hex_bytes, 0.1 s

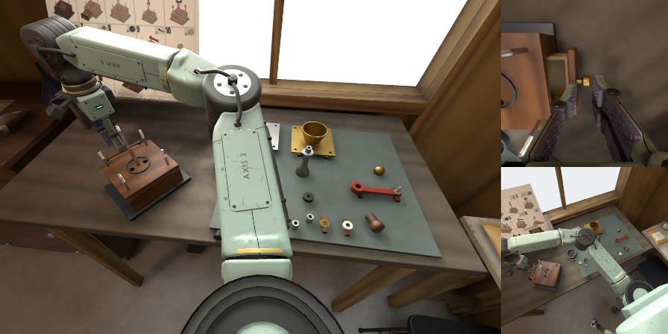R -367 397 451, 1 100 -1, -73 1 68, 22. Base. Camera 486, 0 75 67, 100 0 0

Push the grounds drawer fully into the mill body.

80380884F800800800D1E800800800
